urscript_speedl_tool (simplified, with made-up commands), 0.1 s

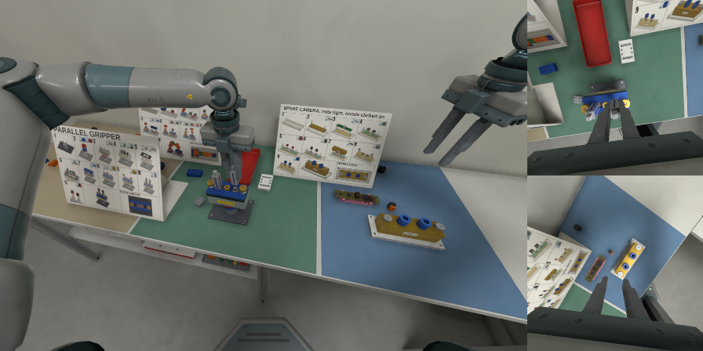R 439 302 363, 0 100 0, 23 0 -97, 34. L -92 416 403, 0 100 0, 97 0 -22, 19. Base. Head 0 46. Camera 608, 0 72 69, 100 0 0

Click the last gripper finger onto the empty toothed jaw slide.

right: speedl(in_tool([0.000, 0.000, 0.000, 0.00, 0.00, 0.00]), a=5)
right: rq_move(186)
left: speedl(in_tool([-0.009, 0.002, 0.000, 0.00, 0.00, 0.00]), a=5)
left: rq_move(255)
set_base([0.000, 0.000, 0.00])
set_head([0.00, 0.00])
